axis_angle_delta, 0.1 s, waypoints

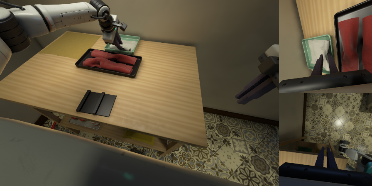R 430 -283 103, -1 0 -100, -100 -2 1, 11. L 728 297 52, 52 1 -85, -85 -1 -52, 20. Base. Head 14 54. Camera 141 18 424, 56 14 -81, 25 -97 0

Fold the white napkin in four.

right position: 0.0 -0.1 0.0
left position: -0.7 -0.1 1.7; rotation: -0.26 0.97 -0.02 0.8
base: 0.0 0.0 0.0
head: -0.2 0.0
